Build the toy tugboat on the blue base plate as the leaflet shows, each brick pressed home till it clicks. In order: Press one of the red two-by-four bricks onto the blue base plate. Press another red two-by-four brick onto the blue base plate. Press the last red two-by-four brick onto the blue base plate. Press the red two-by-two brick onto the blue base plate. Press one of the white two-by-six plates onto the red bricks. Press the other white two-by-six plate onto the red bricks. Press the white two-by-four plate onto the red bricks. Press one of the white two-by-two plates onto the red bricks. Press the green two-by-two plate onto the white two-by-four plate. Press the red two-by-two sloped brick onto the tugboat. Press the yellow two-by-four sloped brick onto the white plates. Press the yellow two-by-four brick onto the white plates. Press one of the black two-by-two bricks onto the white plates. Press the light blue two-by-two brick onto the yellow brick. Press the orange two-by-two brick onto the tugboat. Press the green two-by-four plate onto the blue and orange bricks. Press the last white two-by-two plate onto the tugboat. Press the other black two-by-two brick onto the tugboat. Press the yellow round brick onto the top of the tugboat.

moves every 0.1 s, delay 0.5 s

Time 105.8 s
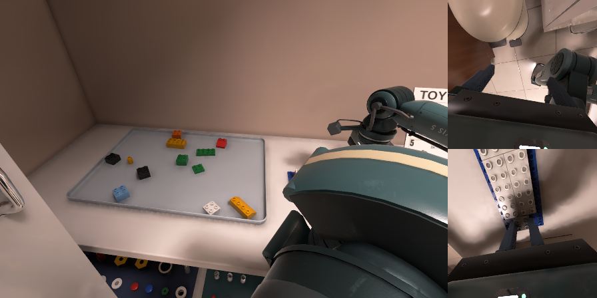C535 R588602351501600500514500599024e613550280 L437677191492599491552512584110e489602140 E450536

R500507499
R500501500499500500510
R499500500499500500506
hold
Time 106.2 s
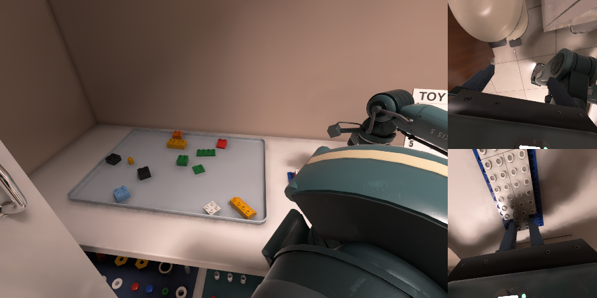C535 R589603352501600502514498599024e614551280 L437677192492599491552512584110e489602141 E450536

R500500500
R500498500
R500491500
R497484501
R482485504500498500500e499500512
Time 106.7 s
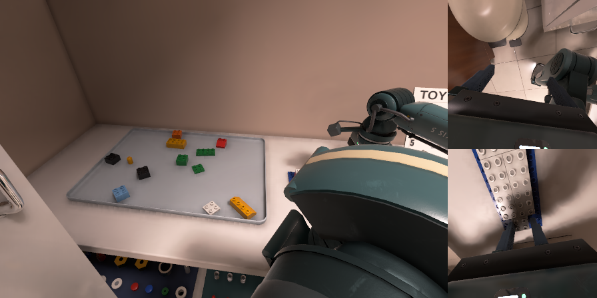C535 R588603351501600501514499599033e613551280 L437677191492599491552512584110e489602140 E450536

R464491507500495500500
R453496509500493500500
R450498509500492500500
R449499509500492501500e491501538
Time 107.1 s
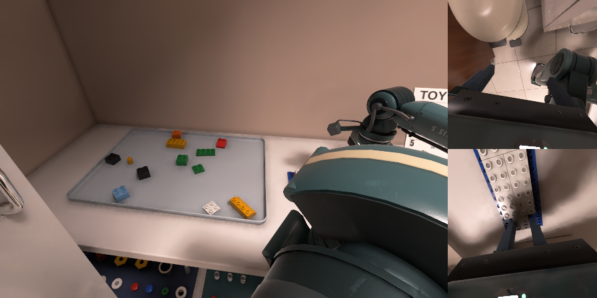C535 R588601351501600501514499599030e613550280 L437677191492599491552512584110e489602140 E450536

R449499510500492501500e487501542
R449499510500491500500e484498544
R449500509500491500500e482496543
R449501509500492501500e478497542
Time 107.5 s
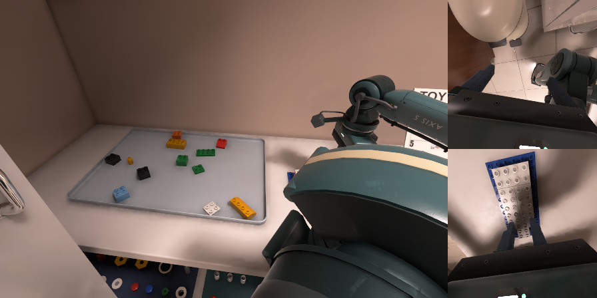C535 R575597353501600501508499600030e612549288 L437677191492599491552512584110e489602140 E450536

R449500510500492501500e474499542
R449500510500492500500
R450501510500492500500
R450501510500492501500
